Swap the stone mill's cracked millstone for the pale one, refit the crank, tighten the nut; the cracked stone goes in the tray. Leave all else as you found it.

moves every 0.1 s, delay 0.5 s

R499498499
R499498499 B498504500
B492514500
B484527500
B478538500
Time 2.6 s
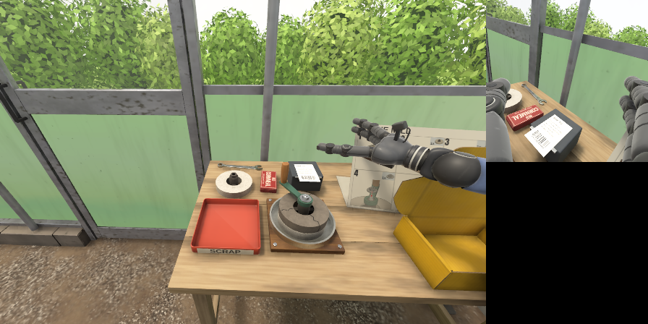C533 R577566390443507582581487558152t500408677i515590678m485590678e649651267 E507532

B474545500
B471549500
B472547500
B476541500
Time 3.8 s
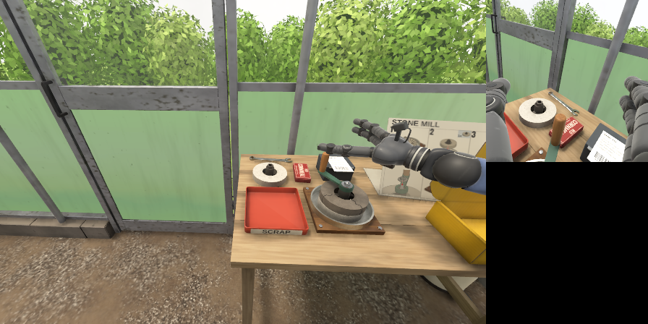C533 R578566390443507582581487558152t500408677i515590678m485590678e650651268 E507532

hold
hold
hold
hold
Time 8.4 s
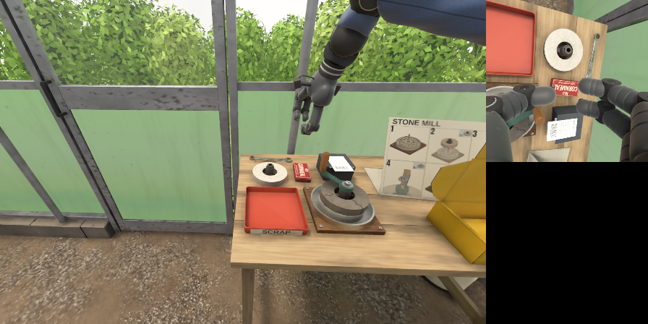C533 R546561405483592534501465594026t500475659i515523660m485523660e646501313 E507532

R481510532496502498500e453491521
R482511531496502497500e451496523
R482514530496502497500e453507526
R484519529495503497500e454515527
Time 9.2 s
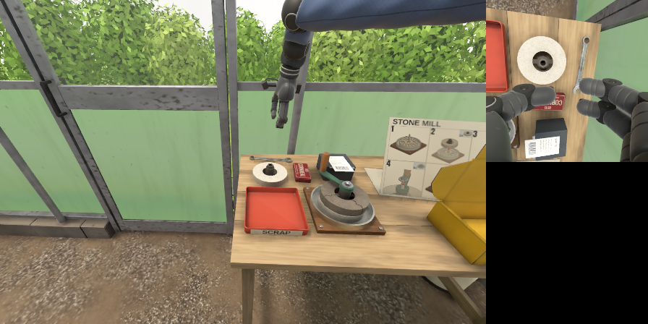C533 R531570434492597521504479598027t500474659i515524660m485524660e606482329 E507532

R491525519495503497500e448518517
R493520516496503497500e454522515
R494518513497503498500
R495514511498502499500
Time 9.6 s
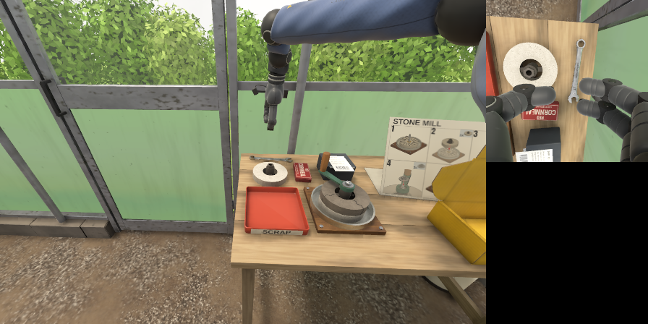C533 R526580446495599512508488599027t500474659i515524660m485524660e586488340 E507532

R495510507498501499500
R496505504
hold
hold
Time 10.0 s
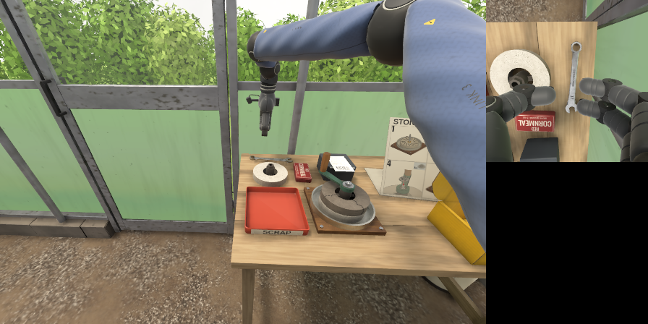C533 R523592455498600503513497599027t500474659i515524660m485524660e566497348 E507532

hold
hold
hold
R498499497
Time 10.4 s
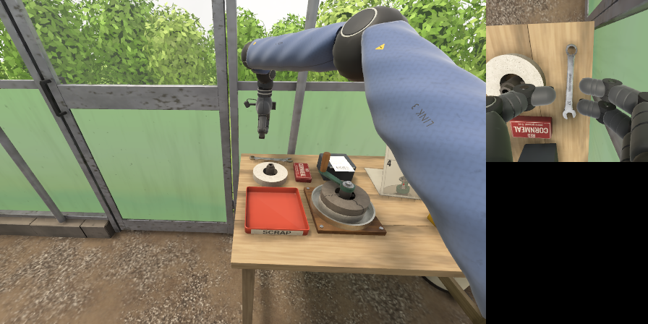C533 R521597459499600500515500599027t500474659i515524660m485524660e555504351 E507532

hold
hold
hold
R503506499
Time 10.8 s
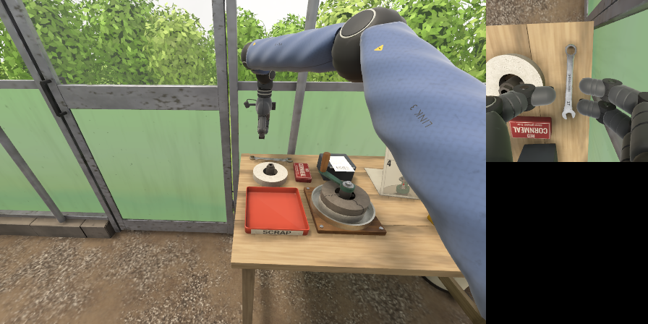C533 R521597459500600500515500599027t500474659i515524660m485524660e555504351 E507532

R509515499
R516526501500499500500
R521532502500498500500
R522538501500498500500e517521507
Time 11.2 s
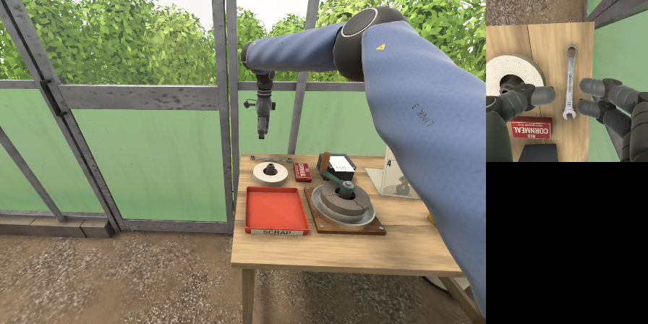C533 R521597458500600500515500599027t500474659i515524660m485524660e556503351 E507532

R521537501500498500500
R516534500
R509530499
R504522499
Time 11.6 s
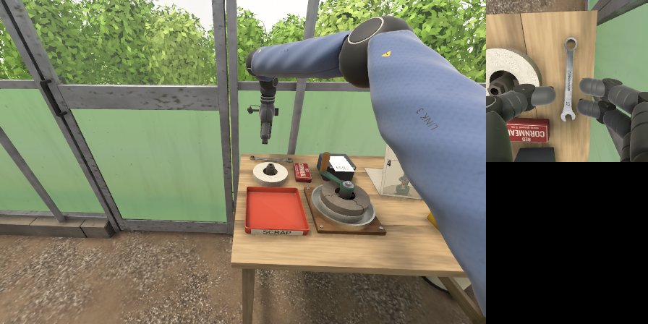C533 R526605459500600500514500599027t500474659i515524660m485524660e560506352 E507532

R501515499
R499506499
R499501499
hold
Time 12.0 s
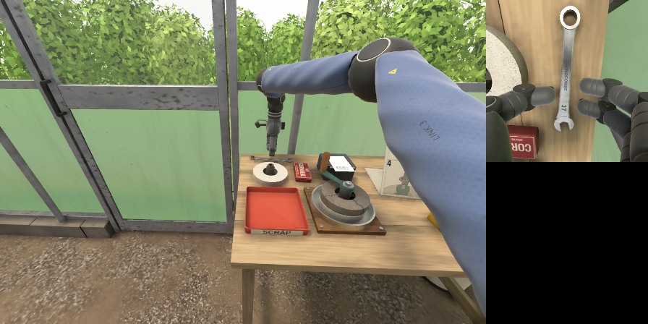C533 R534622460500600499511501599027t500474659i515524660m485524660e568514355 E507532

hold
hold
R498501499
R498503499
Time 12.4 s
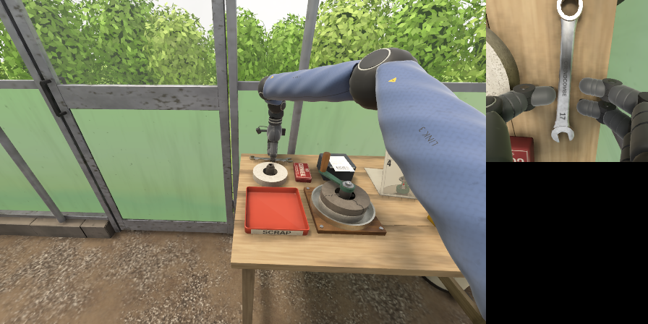C533 R535628460500600500512500599027t500474659i515524660m485524660e570519356 E507532

R499505499
R499504499
R499504499
R499504499
R499504498
R499498498
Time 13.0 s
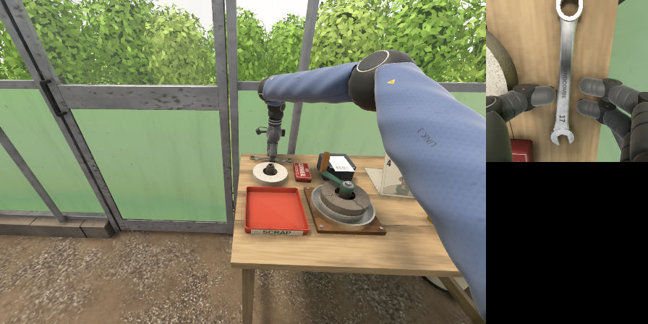C533 R535629460500600500512500599027t500474659i515524660m485524660e570519356 E507532

hold
hold
hold
Ri500499500
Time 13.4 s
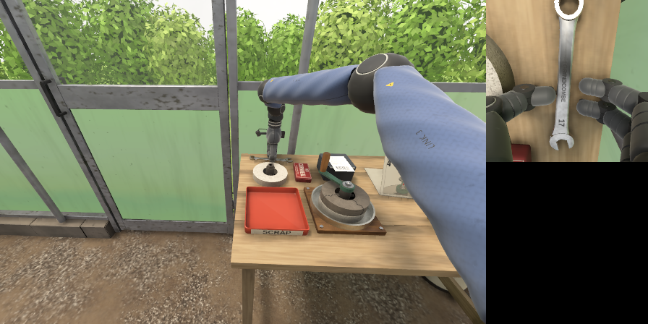C533 R535631460500600500512500599027t500474659i515524660m485524660e570521356 E507532

hold
Rt500505500i500495500m500495500
hold
Ri500495500m500495500
Rt500498500i500495500m500495500
Ri500495500m500495500
Ri500495500m500495500
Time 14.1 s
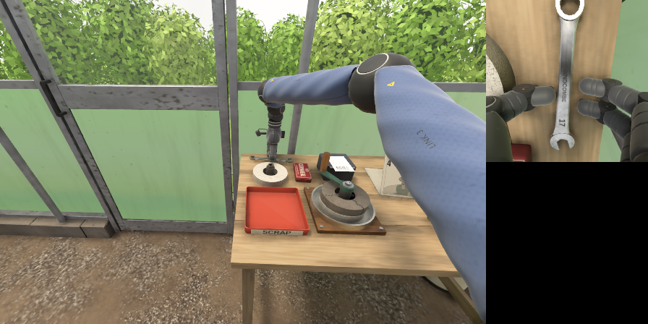C533 R535631460500600500512500599027t500474659i515524660m485524660e570521356 E507532

Ri500495500m500495500
Ri500495500m500495500
Ri500495500m500495500
Ri500495500m500495500
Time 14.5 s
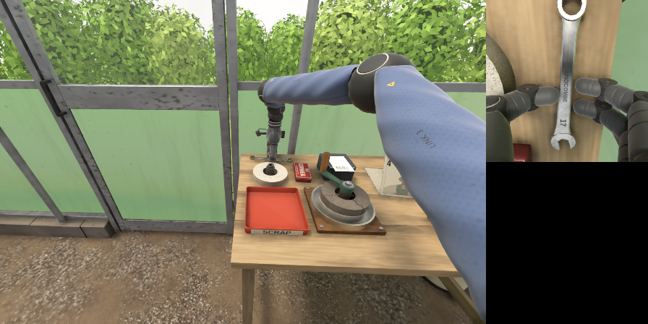C533 R535631460500600500512500599018t500478659i515518660m485519660e570521356 E507532

Rt500504499i500499499m500499499
Rt500507498i500499499m500499499
R499500499t500508498i500498499m500498499
hold
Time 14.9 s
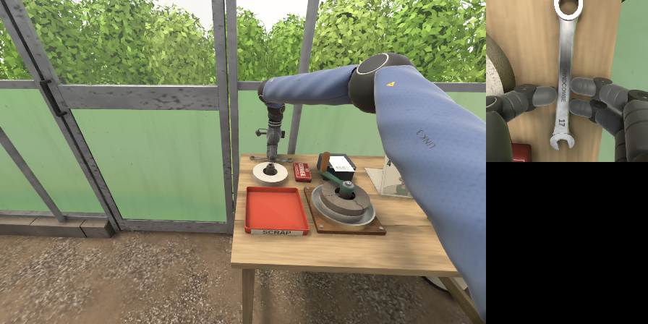C533 R535631460500600500512500599015t500476659i515513660m485513660e570521356 E507532

Ri500496498m500496498
R499500499
hold
R499500499
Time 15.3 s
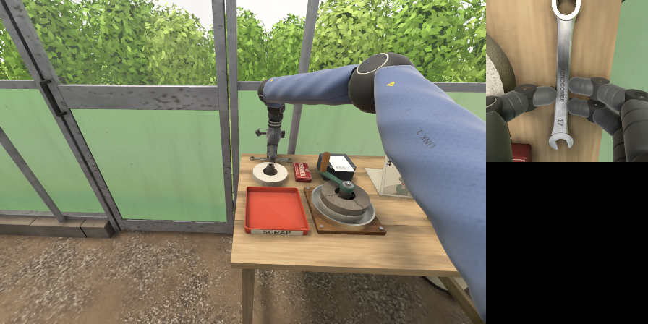C533 R535631460500600500512500599012t500477659i515511660m485511660e570521356 E507532

hold
R499499499
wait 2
R499497499
R499494499
R499492499
R500491499
R500493499
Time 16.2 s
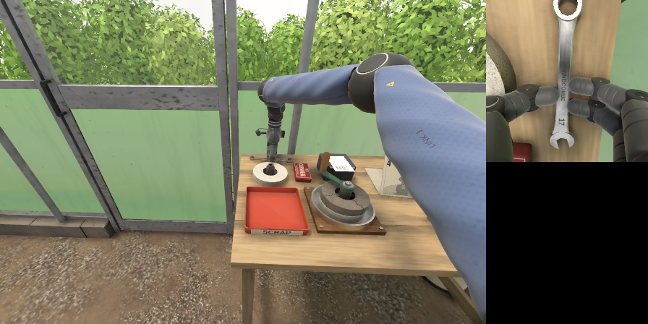C533 R535630460500600500512501599010t500479659i515511660m485511660e570521356 E507532

hold
R499498498
hold
R499498499
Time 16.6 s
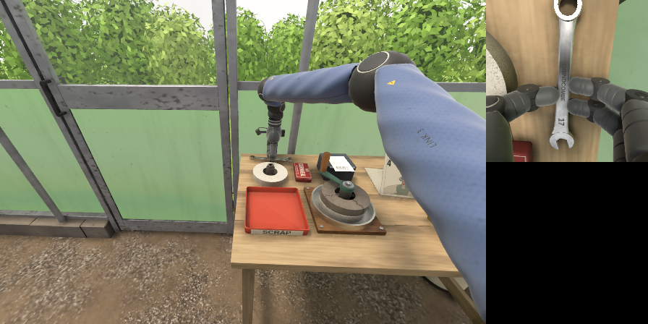C533 R535629460500600500512500599010t500479659i515511660m485511660e570520356 E507532

R499501503
R500503507
R499504506
R500503504
R501502501
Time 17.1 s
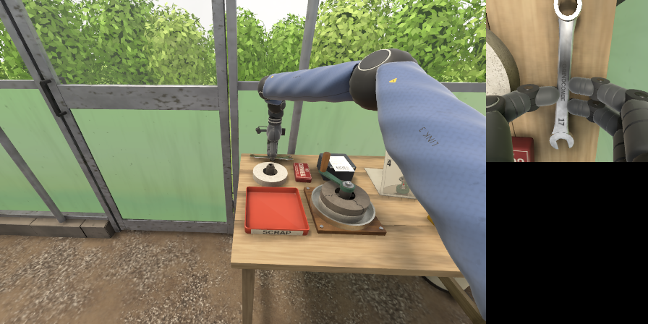C533 R535628460500600500512500599010t500479659i515511660m485511660e570519356 E507532

R500501499
hold
hold
hold
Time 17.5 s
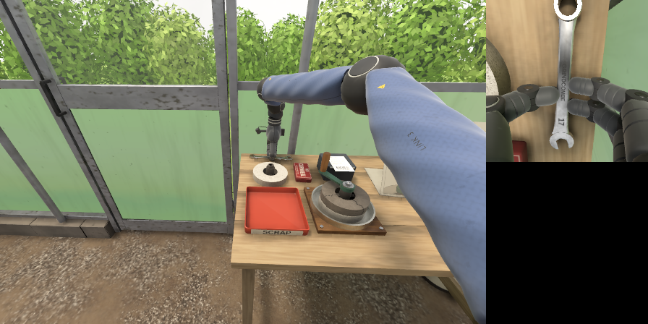C533 R535629462500600499511501599010t500479659i515511660m485511660e567522357 E507532

Rt500502499i500498499m500498499
Rt500500501i500499500m500499500
Rt500498500i500502500m500502500
Rt500497500i500503500m500503500
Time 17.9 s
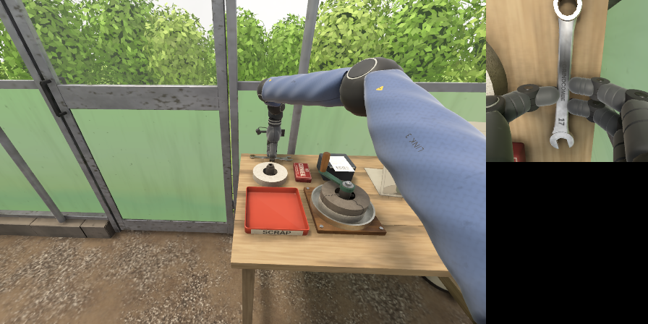C533 R535630463500600500512500599010t500479659i515511660m485511660e566523357 E507532

Rt500495500i500505500m500505500
R499498499t500493500i500511500m500511500
R499496498t500497500i500510500
R499494498t500500499
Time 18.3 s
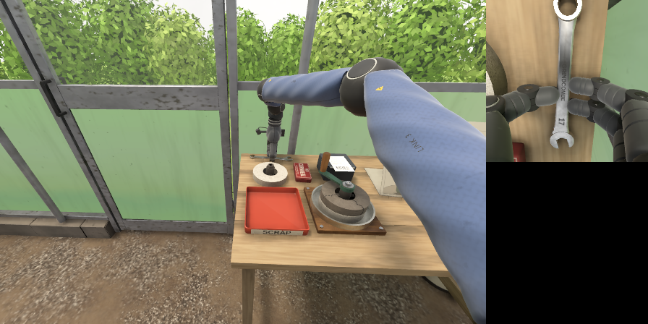C533 R535630463500600500512500599010t500479659i515511660m485511661e566523357 E507532

Rt500502500
R500497499t500502500
hold
hold
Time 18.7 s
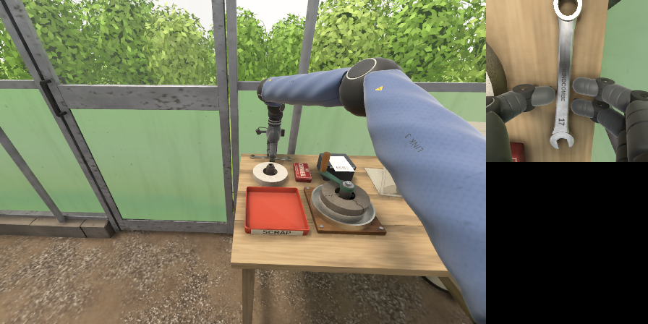C533 R535630463500600500512500599023t500473659i515518660m485519660e566523357 E507532

hold
hold
hold
hold
R500498499
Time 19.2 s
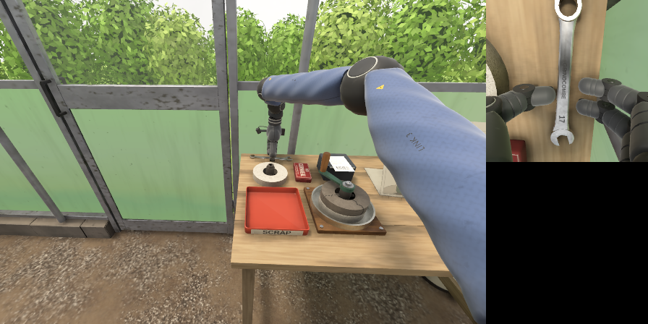C533 R535629463500600500512500599026t500475659i515523660m485523661e566522357 E507532

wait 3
R498499498
R498499496501499499500
R498500496
R499502497
R499504498
R499504499
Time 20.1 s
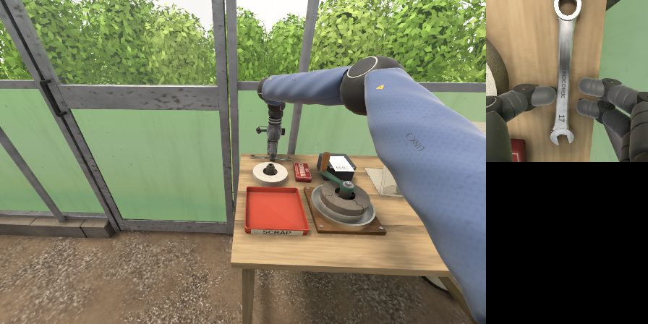C533 R535629463500600500512500599026t500475659i515523660m485523661e566522357 E507532

R499504499
R499498499
Ri500501500m500501500
hold
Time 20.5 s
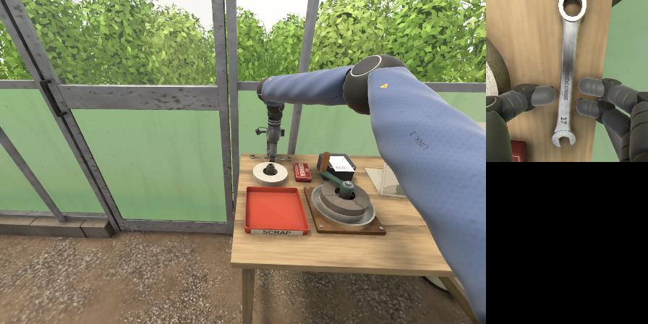C533 R535630462501600500511500599026t500475659i515523660m485523661e568522357 E507532

hold
hold
hold
Rt500501500i500499500m500499500
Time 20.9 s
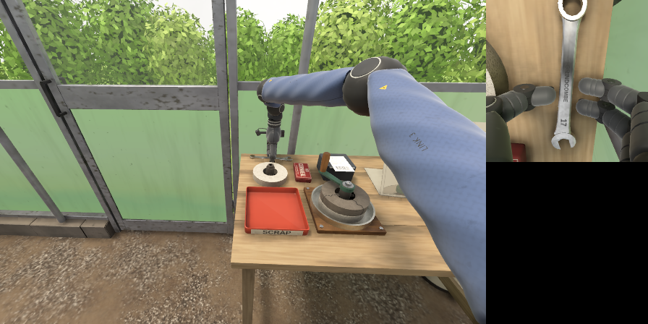C533 R535631462500600500511499599026t500475659i515523660m485523660e568522357 E507532

Rt500505500i500495500m500495500
Rt500505500
Rt500504500i500495500m500495500
Rt500503500i500495500m500495500
Rt500503500i500495500m500495500
Rt500498500i500495500m500495500
Ri500498500m500495500
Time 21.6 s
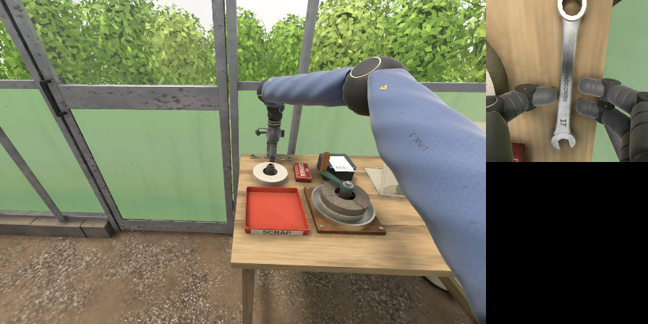C533 R535631462500600500511500599022t500477659i515522660m485522660e568522357 E507532

Rt500503498i500498499m500498499
R499500498
Rt500506498i500498499m500499499
R500500499
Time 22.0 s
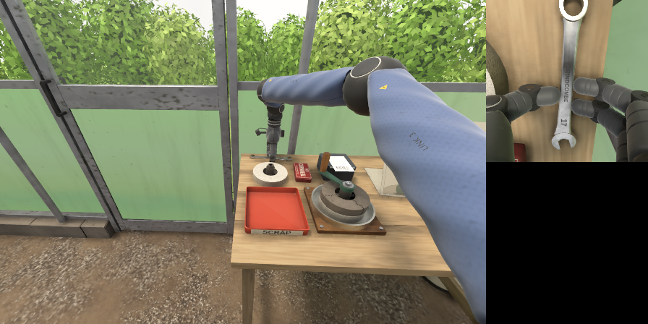C533 R535631462500600500511500599013t500481659i515516660m485516660e568522357 E507532

Rm500498499
Rt500503499
hold
hold
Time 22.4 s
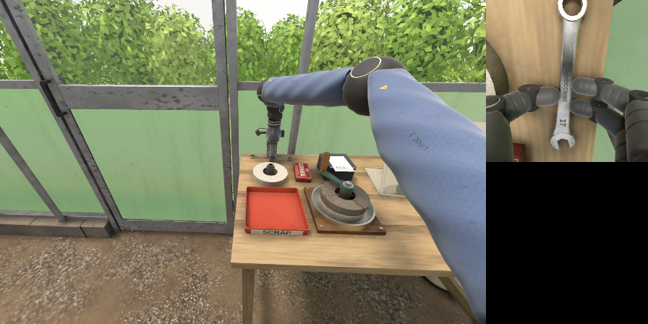C533 R535631462500600500511500599012t500480658i515515660m485515660e568522357 E507532

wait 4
R499498499
R499494499
R499490499
R499485498
R499475492500498500500t500504499i500497499m500497499
R499466484500497500500i500496498m500496498
R500464470500494501500t500505498
R499467458500490501500i500495497m500495497e538465482
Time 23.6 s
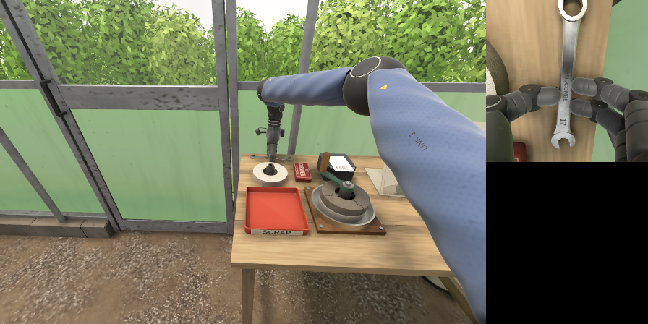C533 R535630462500600500511500599011t500481658i515514660m485514660e568522357 E507532

R499469452500489501500t500506497e539465479
R498470451499489501500i500494497m500494497e534469479
R498470451499489500500t500507496e532473478
R498470451499488500500e530475478
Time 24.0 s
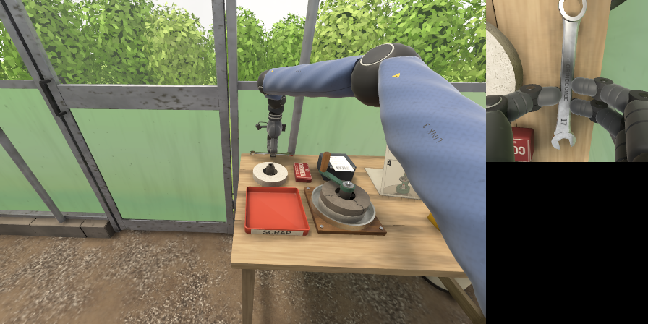C533 R535621459500600501508499600010t500482659i515514660m485514660e571515354 E507532

R500473450499488501500t500508496i500493497m500493497e531478477
R503477448499488501500e533480475
R507484446499487501500t500509495i500492496m500492496e534485475
R510490446499487501500e536489475
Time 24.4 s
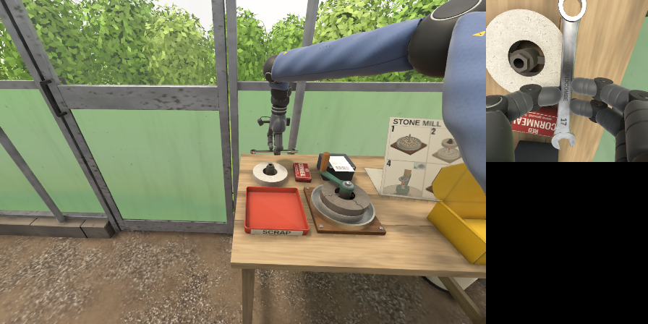C533 R534608441499600502493498600010t500482659i515514660m485514660e590499344 E507532

R512495446499487501500t500511494i500491495m500491495e537493475
R513498446499486500500e536495475
R514499444499486500500e536497474
R515500445499486501500t500512493i500490494m500490495e537499473
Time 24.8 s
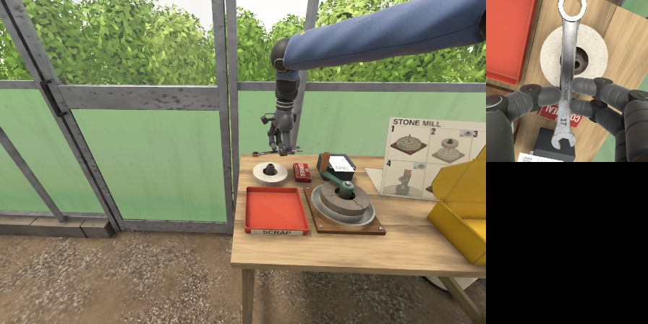C533 R535596419498600503475497597010t500482659i515514660m485514660e605487333 E507532

R518500446500486501500e537501471
R521501448500487500500e537502469
R524503450499487500500t500513492i500489494m500489494e537505468
R527504451499487500500e538507466
